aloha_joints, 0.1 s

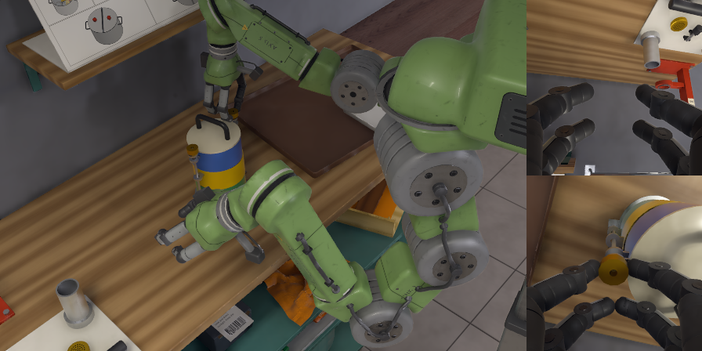R joints -13 35 34 51 114 155 28, 637 -75 188, 7 1 -100, -15 99 0, 20, tips 19 -18 146, 18 18 146, -18 8 142, -18 -7 142. L joints 39 -15 34 139 149 148 15, 421 321 276, 75 1 -67, -2 100 0, 35, tips 18 26 147, 18 -26 146, -18 -26 146, -18 26 146. Torso joints 737. Base. Camera -103 784 997, 45 -59 -67, -83 -56 -6
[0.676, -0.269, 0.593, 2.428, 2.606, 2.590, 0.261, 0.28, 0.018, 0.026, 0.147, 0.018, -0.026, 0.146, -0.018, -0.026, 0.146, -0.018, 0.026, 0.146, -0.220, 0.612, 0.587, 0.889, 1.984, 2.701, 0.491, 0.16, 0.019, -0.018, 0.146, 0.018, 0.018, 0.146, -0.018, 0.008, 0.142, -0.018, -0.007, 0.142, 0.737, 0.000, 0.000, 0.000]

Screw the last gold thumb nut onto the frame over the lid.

[0.677, -0.268, 0.565, 2.440, 2.627, 2.563, 0.275, 0.29, 0.018, 0.026, 0.147, 0.018, -0.026, 0.147, -0.018, -0.026, 0.147, -0.018, 0.026, 0.147, -0.223, 0.599, 0.601, 0.873, 1.954, 2.694, 0.973, 0.04, 0.019, -0.010, 0.143, 0.018, 0.007, 0.142, -0.018, 0.008, 0.142, -0.018, -0.008, 0.142, 0.741, 0.000, 0.000, 0.000]
